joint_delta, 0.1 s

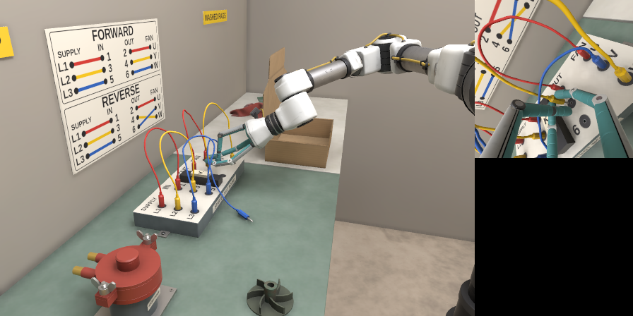R joints 95 70 -102 118 -151 44 71, 676 -271 93, 85 10 -52, -52 -7 -85, 19, tips 0 28 181, 10 2 199, -10 2 198. Torso joints 289. Base. Camera 313 638 514, 27 -88 -40, -96 -29 0

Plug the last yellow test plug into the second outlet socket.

R484506505507465494525485t500500500i487499496m514499495 B500500500
